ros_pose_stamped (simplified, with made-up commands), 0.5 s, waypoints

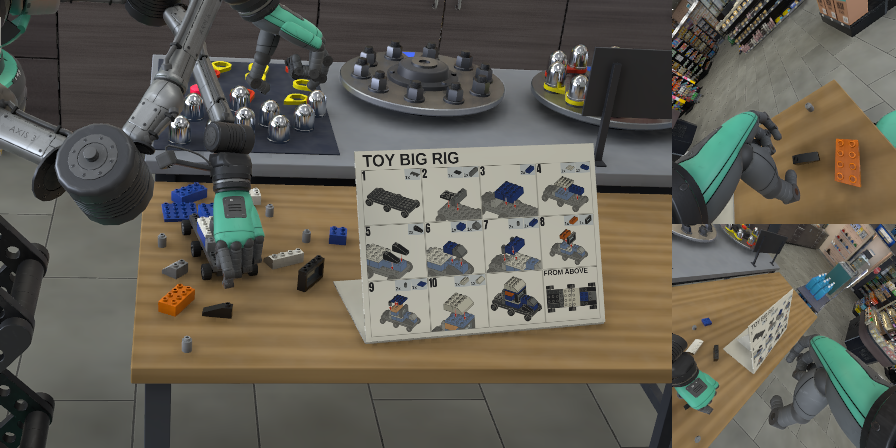R 500 -130 416, 0 0 -100, 96 29 0, 36, tips 15 12 112, 15 82 114, 6 43 74, -10 40 66, -21 39 59. L 427 -54 68, 0 0 -100, -11 99 0, 32, tips 16 -13 111, 16 -77 109, 6 -44 74, -10 -40 66, -22 -39 60. Base. Camera 344 -1588 969, 14 88 -46, 99 -12 8
right_pose: {position: {x: 0.5000, y: -0.1305, z: 0.4163}, orientation: {x: -0.595, y: -0.804, z: -0.001, w: 0.001}}
right_gripper: {position: 0.0362}
right_thumb: {thumb_x: 0.0155, thumb_y: 0.0115, thumb_z: 0.1122}
right_index: {index_x: 0.0152, index_y: 0.0819, index_z: 0.1135}
right_middle: {middle_x: 0.0060, middle_y: 0.0435, middle_z: 0.0743}
right_ring: {ring_x: -0.0097, ring_y: 0.0402, ring_z: 0.0659}
right_little: {little_x: -0.0212, little_y: 0.0390, little_z: 0.0593}
left_pose: {position: {x: 0.4267, y: -0.0541, z: 0.0680}, orientation: {x: 0.058, y: -0.998, z: -0.002, w: 0.002}}
left_gripper: {position: 0.0317}
left_thumb: {thumb_x: 0.0158, thumb_y: -0.0135, thumb_z: 0.1113}
left_index: {index_x: 0.0162, index_y: -0.0766, index_z: 0.1090}
left_middle: {middle_x: 0.0065, middle_y: -0.0438, middle_z: 0.0743}
left_ring: {ring_x: -0.0100, ring_y: -0.0401, ring_z: 0.0659}
left_little: {little_x: -0.0217, little_y: -0.0393, little_z: 0.0599}
base: {forward: 0.0000, left: 0.0000, turn_left: 0.000}

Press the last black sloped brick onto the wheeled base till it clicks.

right_pose: {position: {x: 0.4998, y: -0.1298, z: 0.4162}, orientation: {x: -0.593, y: -0.805, z: -0.003, w: -0.001}}
right_gripper: {position: 0.0373}
right_thumb: {thumb_x: 0.0154, thumb_y: 0.0115, thumb_z: 0.1122}
right_index: {index_x: 0.0152, index_y: 0.0815, index_z: 0.1129}
right_middle: {middle_x: 0.0061, middle_y: 0.0435, middle_z: 0.0744}
right_ring: {ring_x: -0.0098, ring_y: 0.0406, ring_z: 0.0657}
right_little: {little_x: -0.0208, little_y: 0.0386, little_z: 0.0588}
left_pose: {position: {x: 0.4307, y: -0.0546, z: 0.0640}, orientation: {x: 0.193, y: -0.981, z: -0.002, w: 0.003}}
left_gripper: {position: 0.0093}
left_thumb: {thumb_x: 0.0174, thumb_y: -0.0295, thumb_z: 0.1059}
left_index: {index_x: 0.0181, index_y: -0.0629, index_z: 0.1079}
left_middle: {middle_x: 0.0065, middle_y: -0.0439, middle_z: 0.0743}
left_little: {little_x: -0.0213, little_y: -0.0394, little_z: 0.0591}
base: {forward: 0.0000, left: 0.0001, turn_left: 0.000}
